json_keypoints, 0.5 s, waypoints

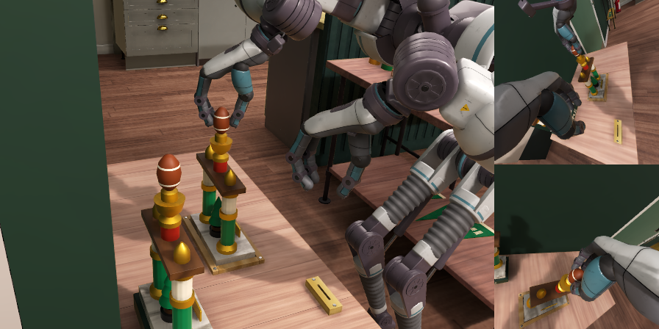R 733 88 313, 0 0 -100, 74 -67 0, 25, tips 19 37 152, 34 84 154, 8 81 154. L 657 361 296, 0 -1 -100, -57 82 0, 37, tips 21 -29 153, 33 -87 154, 9 -87 155. Base. Camera 1096 944 698, -39 -79 -47, -91 41 6
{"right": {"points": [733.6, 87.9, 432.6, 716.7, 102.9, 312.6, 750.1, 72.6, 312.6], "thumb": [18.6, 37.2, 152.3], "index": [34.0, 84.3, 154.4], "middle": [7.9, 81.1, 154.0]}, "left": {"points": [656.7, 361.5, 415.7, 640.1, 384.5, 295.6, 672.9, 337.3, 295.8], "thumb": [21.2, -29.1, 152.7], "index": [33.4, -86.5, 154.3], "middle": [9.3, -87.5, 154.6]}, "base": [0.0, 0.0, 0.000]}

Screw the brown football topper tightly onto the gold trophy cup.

{"right": {"points": [733.0, 88.9, 433.6, 722.9, 100.0, 313.6, 742.8, 77.1, 313.7], "thumb": [31.6, 72.3, 138.3], "index": [30.2, 65.2, 148.4], "middle": [7.8, 65.0, 147.1]}, "left": {"points": [656.8, 361.0, 416.0, 640.0, 384.2, 295.9, 673.2, 336.5, 296.1], "thumb": [21.4, -28.6, 152.8], "middle": [9.3, -87.4, 154.5]}, "base": [-0.1, 0.2, 0.000]}
